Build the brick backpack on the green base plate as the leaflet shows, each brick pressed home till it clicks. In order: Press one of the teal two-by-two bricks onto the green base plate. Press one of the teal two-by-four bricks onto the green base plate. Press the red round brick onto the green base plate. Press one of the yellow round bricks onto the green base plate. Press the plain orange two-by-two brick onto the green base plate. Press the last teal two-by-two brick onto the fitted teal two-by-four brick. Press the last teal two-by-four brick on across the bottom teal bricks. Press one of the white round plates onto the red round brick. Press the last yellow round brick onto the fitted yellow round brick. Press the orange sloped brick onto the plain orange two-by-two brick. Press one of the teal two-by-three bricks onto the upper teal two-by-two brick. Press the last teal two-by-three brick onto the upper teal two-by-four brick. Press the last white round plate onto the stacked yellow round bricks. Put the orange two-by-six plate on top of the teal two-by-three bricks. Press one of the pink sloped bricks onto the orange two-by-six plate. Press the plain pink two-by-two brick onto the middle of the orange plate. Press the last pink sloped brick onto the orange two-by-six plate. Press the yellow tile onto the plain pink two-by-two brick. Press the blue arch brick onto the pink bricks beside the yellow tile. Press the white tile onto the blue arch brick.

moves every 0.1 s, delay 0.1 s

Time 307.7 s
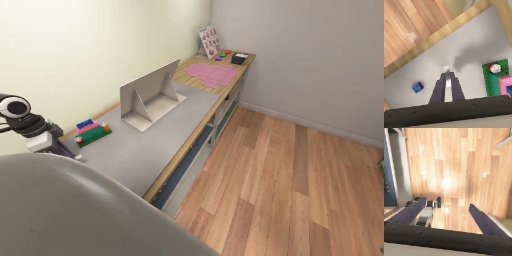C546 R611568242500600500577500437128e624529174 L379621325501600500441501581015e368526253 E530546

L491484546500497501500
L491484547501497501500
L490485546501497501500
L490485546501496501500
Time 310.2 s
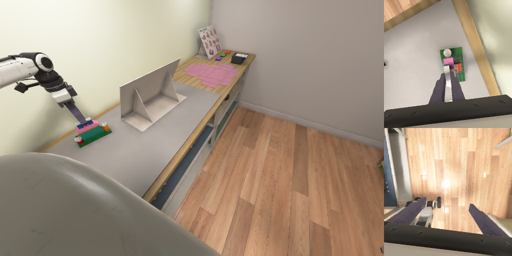C546 R611568242500600500577500437128e624529174 L370611368500600500432500573015e377536293 E530546

hold
L500501499
L500503500
L500505500
L500508500
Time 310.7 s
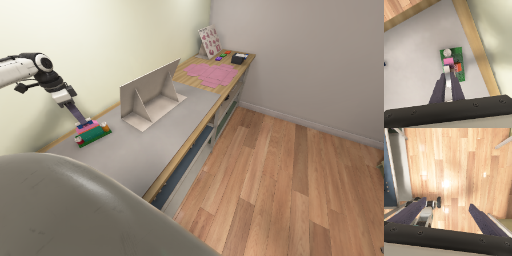C546 R611568242500600500577500437128e624529174 L370611368500600500432500573015e377536293 E530546

L500512500
L500514500
L499513500
hold
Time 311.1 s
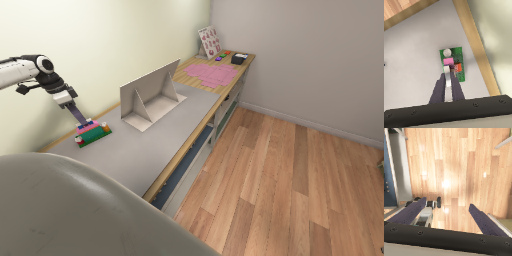C546 R611569243500600500577500437128e623529175 L370612369500600501432499573015e377536294 E530546

L500509500
L500505500
L500503500
L500501500
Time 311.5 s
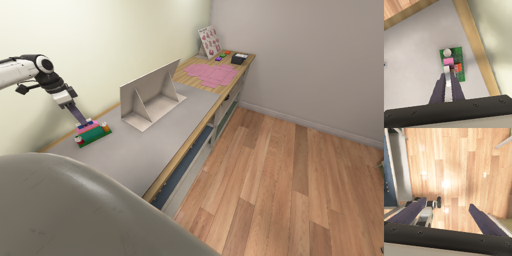C546 R611568242500600500577500437128e624529174 L370612368500600501432499573015e377536293 E530546

hold
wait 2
L500501500499500500513
L500500500
hold
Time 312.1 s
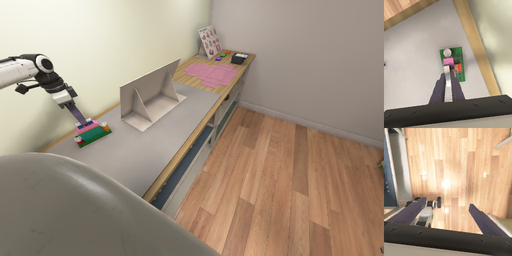C546 R611568242500600500577500437128e624529174 L370612368501600500432500573015e377536293 E530546

hold
hold
hold
L500498500500500500540
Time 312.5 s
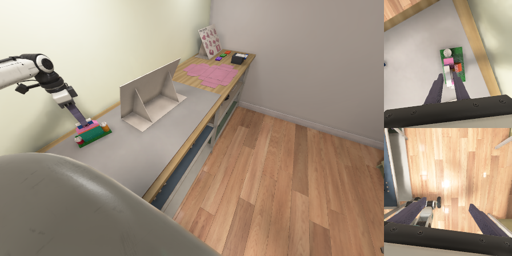C546 R611568242500600500577500437128e624529174 L370612368500600500432500573028e377536293 E530546

L500491500500500500540
L500483498500500501522
L500476489
L502472479
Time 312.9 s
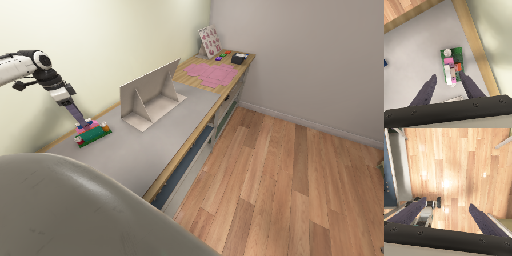C546 R611568242500600500577500437128e624529174 L370608367500600500432500573068e377535293 E530546

L502477468e486494468
L503484460500500499500e485496460
L504489459e488494460
L504491462e492492464
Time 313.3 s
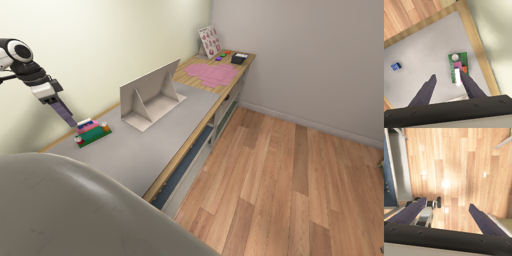C546 R611568242500600500577500437128e624529174 L371599355499600501432499573071e371533279 E530546

L503493471e495496473
L502494481
L501498490
L501500496
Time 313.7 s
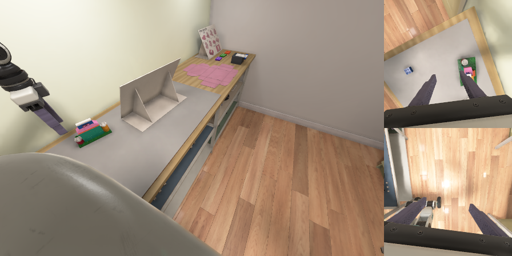C546 R611568242500600500577500437128e624529174 L373595342500600501432499573071e368531266 E530546

L500500499
hold
hold
hold
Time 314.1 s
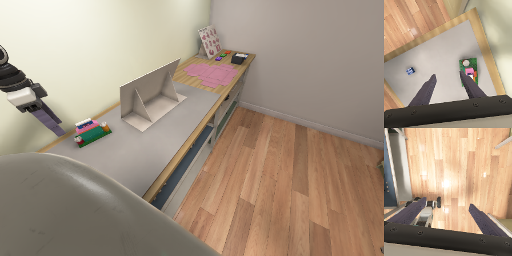C546 R611568242500600500577500437128e624529174 L373595341500600500432500573071e368530265 E530546

hold
hold
hold
hold
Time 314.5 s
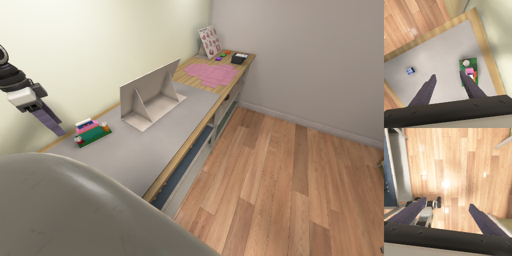C546 R611568242500600500577500437128e624529174 L373595341500600500432500573071e368530265 E530546

hold
hold
hold
hold
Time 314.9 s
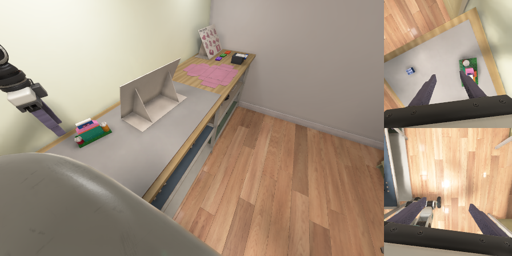C546 R611568242500600500577500437128e624529174 L373595341500600500432500573071e368530265 E530546

done
